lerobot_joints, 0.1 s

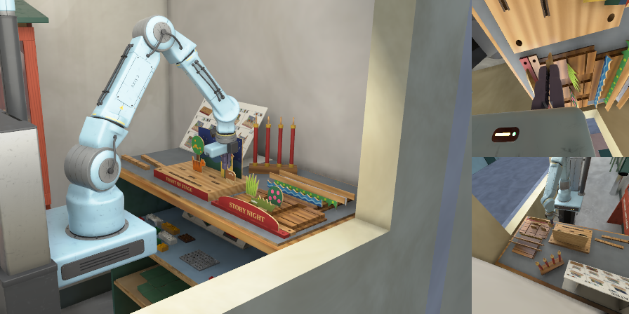R joints -15 30 -21 115 20 40 53, 534 11 127, 11 10 -99, 99 -2 11, 3. Torso joints 586. Camera -467 -1150 603, 64 71 -28, 75 -67 1
{"j1.pos": -15.1, "j2.pos": 30.3, "j3.pos": -21.1, "j4.pos": 114.7, "j5.pos": 19.9, "j6.pos": 39.7, "j7.pos": 53.2, "grip.pos": 4, "t1.pos": 586.1}

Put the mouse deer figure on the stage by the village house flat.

{"j1.pos": -21.5, "j2.pos": 29.4, "j3.pos": -19.7, "j4.pos": 117.3, "j5.pos": 25.9, "j6.pos": 29.8, "j7.pos": 58.9, "grip.pos": 0, "t1.pos": 586.1}
